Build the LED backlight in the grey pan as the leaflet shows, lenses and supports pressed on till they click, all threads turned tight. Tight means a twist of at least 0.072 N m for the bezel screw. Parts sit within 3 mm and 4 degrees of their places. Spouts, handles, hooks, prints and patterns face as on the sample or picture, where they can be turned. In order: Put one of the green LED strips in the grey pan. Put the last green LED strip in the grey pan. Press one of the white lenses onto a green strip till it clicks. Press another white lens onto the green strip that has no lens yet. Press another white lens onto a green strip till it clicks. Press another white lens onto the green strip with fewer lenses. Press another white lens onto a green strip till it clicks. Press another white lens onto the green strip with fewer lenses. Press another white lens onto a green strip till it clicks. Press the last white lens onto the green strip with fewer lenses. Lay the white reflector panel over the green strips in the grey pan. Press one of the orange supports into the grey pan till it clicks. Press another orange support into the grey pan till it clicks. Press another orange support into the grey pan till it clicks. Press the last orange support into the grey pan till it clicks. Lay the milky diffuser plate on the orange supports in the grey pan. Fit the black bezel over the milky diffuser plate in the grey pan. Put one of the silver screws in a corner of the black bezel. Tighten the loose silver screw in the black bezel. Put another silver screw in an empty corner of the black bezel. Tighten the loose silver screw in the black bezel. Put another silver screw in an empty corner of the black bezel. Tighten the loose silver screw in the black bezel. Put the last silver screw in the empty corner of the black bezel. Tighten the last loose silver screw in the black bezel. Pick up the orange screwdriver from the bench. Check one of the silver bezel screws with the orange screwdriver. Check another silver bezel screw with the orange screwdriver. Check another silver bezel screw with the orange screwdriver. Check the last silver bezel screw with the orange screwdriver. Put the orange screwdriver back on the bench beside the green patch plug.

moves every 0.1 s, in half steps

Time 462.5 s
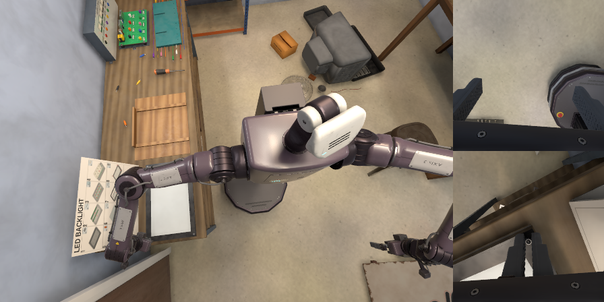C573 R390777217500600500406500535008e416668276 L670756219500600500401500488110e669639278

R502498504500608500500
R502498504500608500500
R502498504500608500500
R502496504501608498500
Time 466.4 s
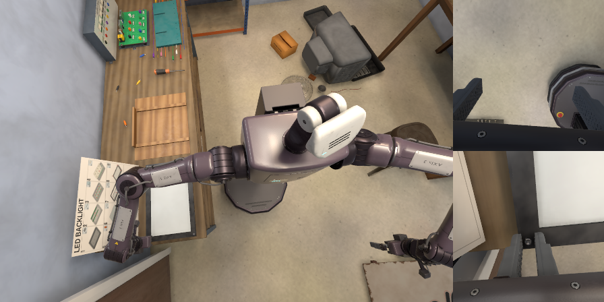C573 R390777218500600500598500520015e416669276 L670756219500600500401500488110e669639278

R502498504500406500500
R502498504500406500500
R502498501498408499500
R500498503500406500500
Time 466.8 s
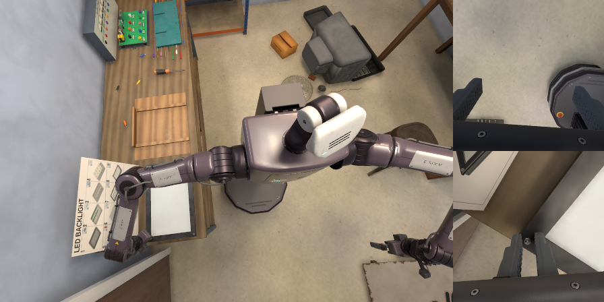C573 R390777218500600500561500579015e416669276 L670756219500600500401500488110e669639278

R500498503500406500500
R502498504500414500485
R502498504500448500500
R502496501499490502500
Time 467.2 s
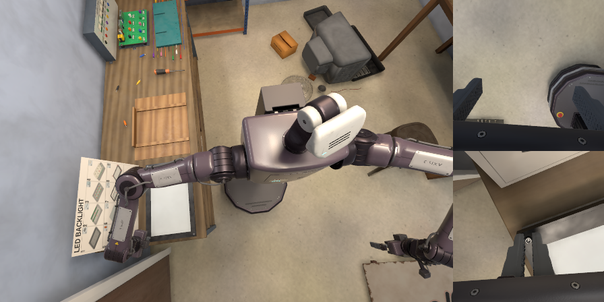C573 R390777217500600500516500599008e416669276 L670756219500600500401500488110e669639278

R501498506500538500500
R501498506500576500500
R503498507500592500500
R503498507500594500500
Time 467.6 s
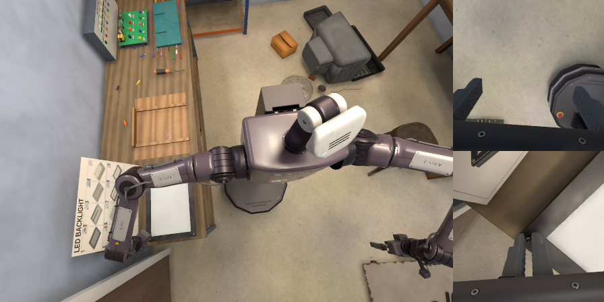C573 R390777217500600499566500575007e416668276 L670756219500600500401500488110e669639278

R503498507500594500500
R503498507500594500500
R503498507501594498500
R503498507501594498500
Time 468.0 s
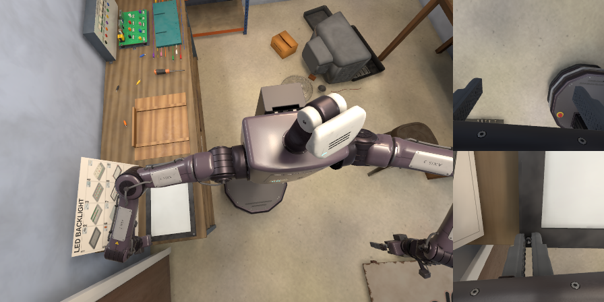C573 R390777217500600499599500513007e416668276 L670756219500600500401500488110e669639278

R503498507501594498500
R503498507500594500500
R503498507500594500500
R502498504501594498500
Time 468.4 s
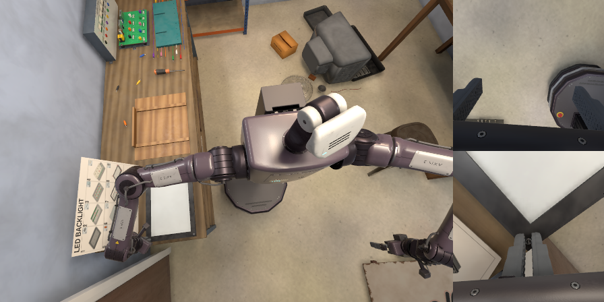C573 R390777218500600499584500446008e416668276 L670756219500600500401500488110e669639278

R502498504501596498500
R500498503500588500500
R499498504500554500500
R499498504
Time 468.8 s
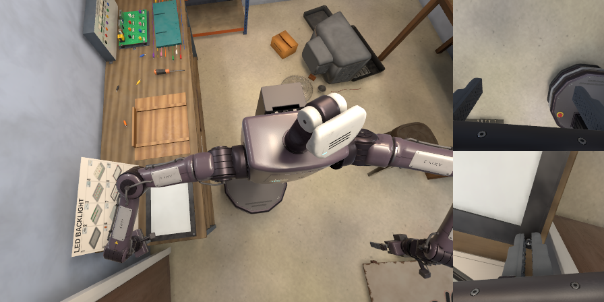C573 R390777218501600500547499412007e416670277 L670756219500600500401500488110e669639278

R499498504500504503500
hold
hold
R499498504500498500511
hold
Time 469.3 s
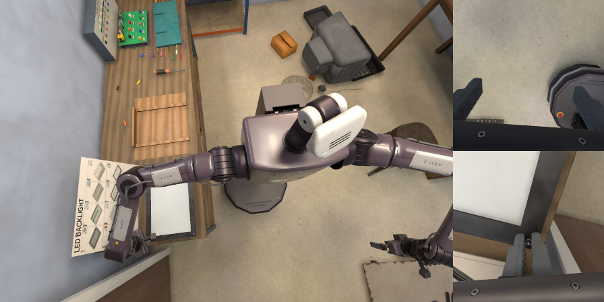C573 R390777218500600500546500411007e416670276 L670756219500600500401500488110e669639278

hold
hold
R502496501
R503486502
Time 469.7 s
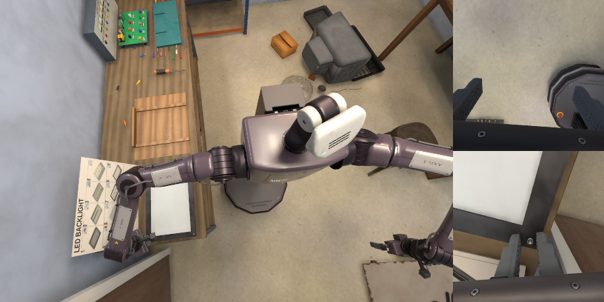C573 R390777218500600500546500411018e416670277 L670756219500600500401500488110e669639278

R503478502
R502476504
R502478504
R502486504
